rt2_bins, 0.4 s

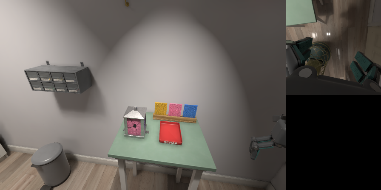R 577 -180 213, 1 0 -100, 0 -100 0, 112. Base. Camera 122 48 589, 76 47 -44, 53 -85 0

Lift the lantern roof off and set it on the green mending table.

0 128 128 128 128 128 128 0 172 128 128
